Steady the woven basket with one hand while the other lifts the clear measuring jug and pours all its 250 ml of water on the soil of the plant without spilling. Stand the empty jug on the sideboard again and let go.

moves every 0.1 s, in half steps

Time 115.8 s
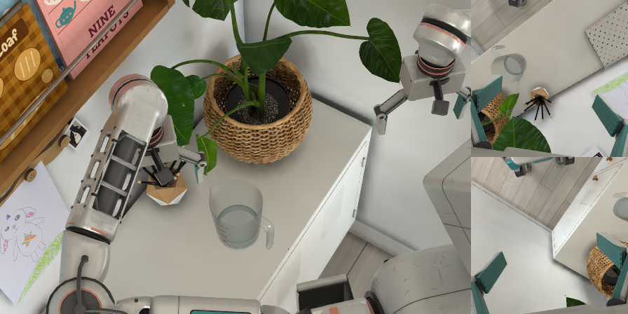C557 R574814469500600500402500478144e658750464 L450816436500600500402500478144e433769355

R500500500500500500460 L500500500500500500491
R497502499500500500460 L498502501501502502500
R493508499502500499460 L497506503500506506500
R484520498503502497463 L494514507502512516500
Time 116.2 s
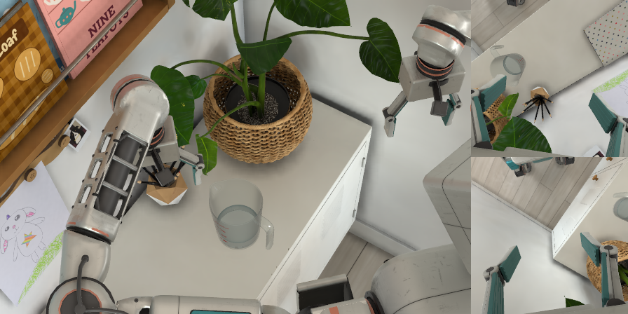C557 R574814469500600500402500478100e658750464 L450816436498600500402498480135e433769355

R473536498507504495500 L493526514504520526500
R460556497507508495500 L489540520508530536500
R447576496506510500500 L485554528511538543500
R438592497504512505500 L483564533512544547500
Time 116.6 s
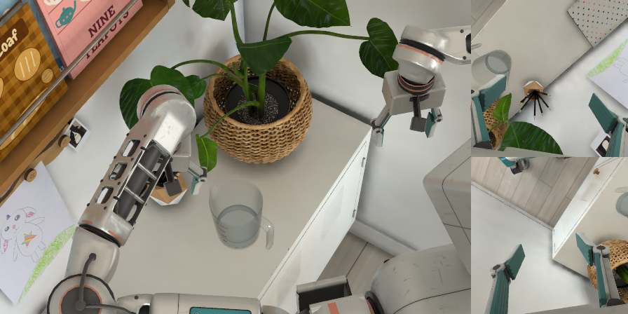C557 R567824468502600504402503482090e651754465 L447823439478597506403478496135e433771357

R435604498502514510500 L484570536514548550500
R436608497500516515500 L484572536514548550500
R436608497499516518500 L486570534515548548500
R439602499497516520500 L487566531513548544500
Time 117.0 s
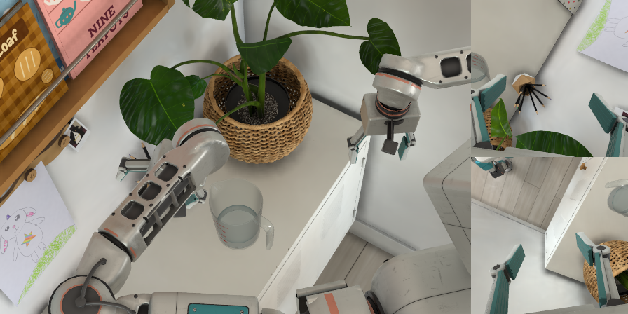C557 R556842468495600503400496491090e643766468 L445835445455586523415451519135e432776358

R441600498496516521500 L490562530515548542500
R445596498494516522500 L491558527514546540500
R447594497493516525500e499600509 L493556525514544540500
R451590500493518525500 L494552522513544538500
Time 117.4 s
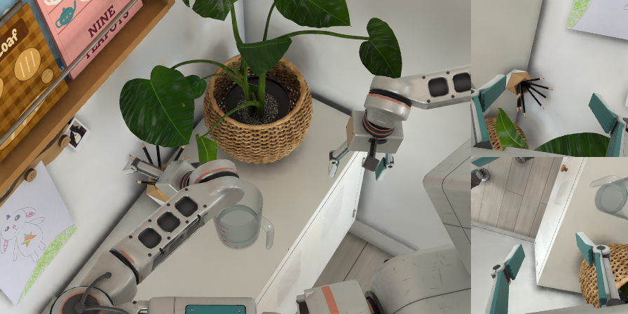C557 R547858468483599501401483501090e641781470 L443845450445572541436431535135e431783356

R452588500493518525500 L497550519513542538500
R456584503490518523500 L500546515511542539500
R458580504488518524500 L503544512510542537500
R460576507487520527500 L506540509510542537500
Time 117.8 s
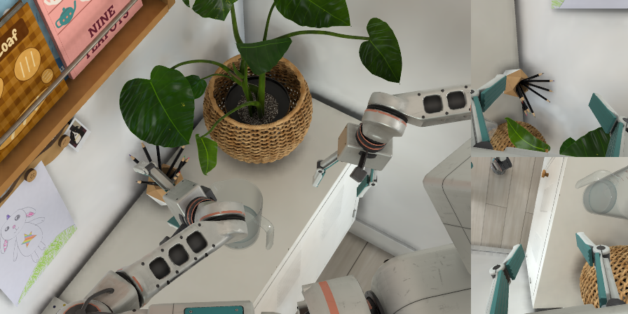C557 R539872468470595497405471513090e642797470 L443853453443557559462418543135e431788352

R465572510485522528500 L507538506510542537500e500532463
R469566515483524526500 L509534501511542539500
R474558521481526527500 L513530499509542539500
R479550528477528529500 L516528496509544539500
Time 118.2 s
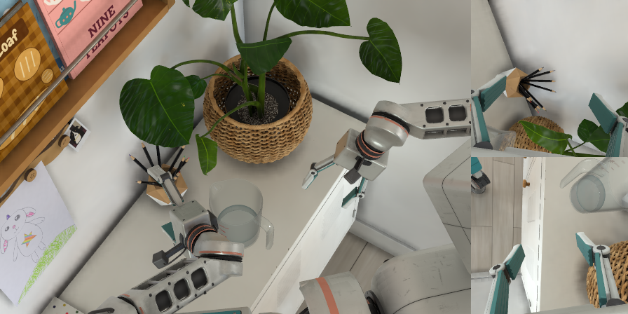C557 R534883470456589492413459529090e645811468 L445859453448541575492410544135e431793347

R484542535475530529500 L519526493508544542500
R489534543471534529500 L520526490506546543500
R493526548469534530500 L521526487507546545500
R499520552470536532500 L524526486506548547500
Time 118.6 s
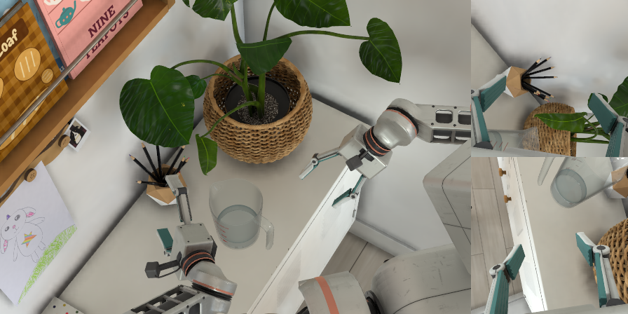C557 R532888477440579488429453552090e651824464 L448864451461526588526411538135e431795342

R503516555468538532500 L527526483504548548500e507510469
R505514561466540533500 L529526480503550551500
R506510562464540534500 L530528477504552552500
R508508563465540536500 L532528477503554555500
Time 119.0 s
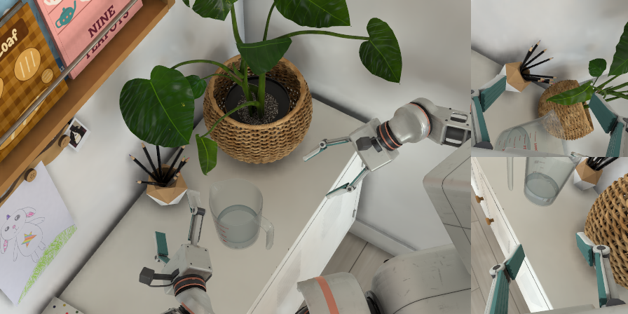C557 R532890487424563489452455575090e657836459 L452868448481516597559423524135e432796338

R512508566465542536500 L531528475503554557500
R512506568465544536500 L532530472502554558500
R513506570465546536500 L533534469502556559500
R515504569466546538500 L535538469500558560500
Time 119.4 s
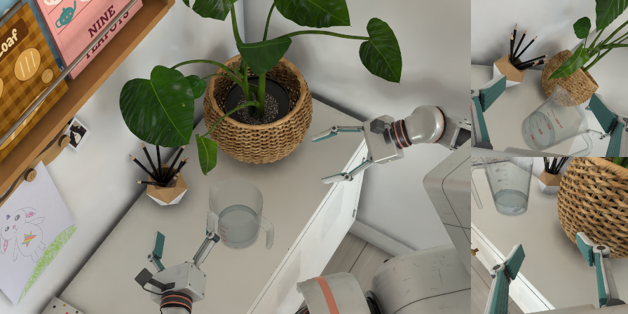C557 R534891499411545498481466592090e660846452 L457873444507513599585448500135e432796335

R518506571464548538500 L535540469501558562500
R520504572466548538500 L534540467503558561500
R519504570467546535500 L532540468504556559500
R516504562470542532500 L529538469504550552500
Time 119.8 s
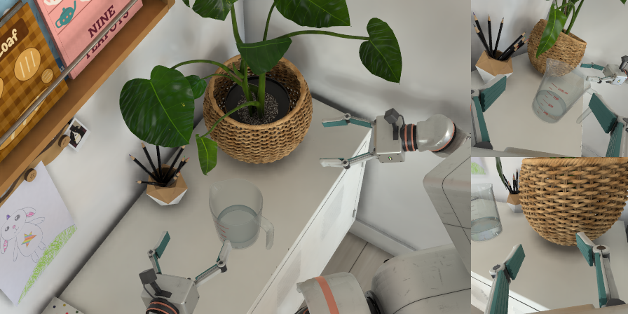C557 R537892509405529513509483598090e658855443 L462879439531517594594477474135e432796335

R515504554474536528500 L526534474503544544500
R513504542480528521500 L520526479503534533500
R510502530486520514500 L514518486501524523500
R507500517493512509500 L508512493501514513500
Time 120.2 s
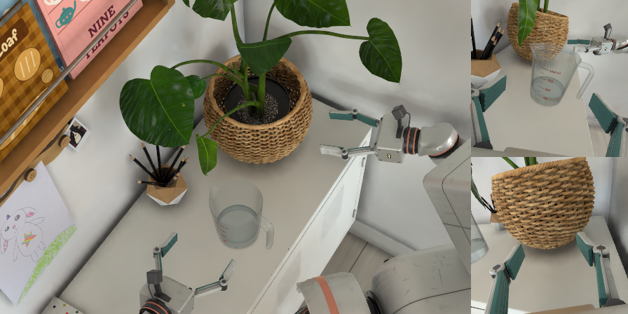C557 R539892517406518528528499596090e655859438 L466884435546525585588499453135e432796335

R503500507
hold
hold
hold
R478496500 L511516517
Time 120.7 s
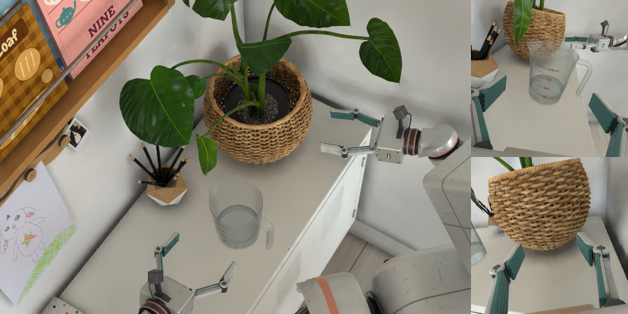C557 R540892518406517529530500596090e654860437 L467885435547525584587500451135e432796336

R456492503 L522534534499500503500
R438492508 L535550555
R435496511499502498500 L540556568
R447498513 L546554576
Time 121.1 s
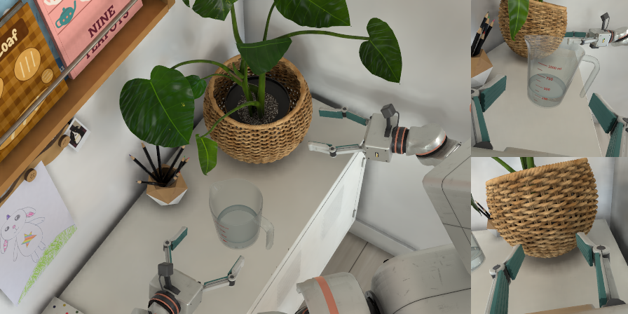C557 R531891519406517529530500596090e646857438 L471891442548526584587500451135e432802346

R459500510 L547548580
R475500508 L547542578
L546534576
L541528570
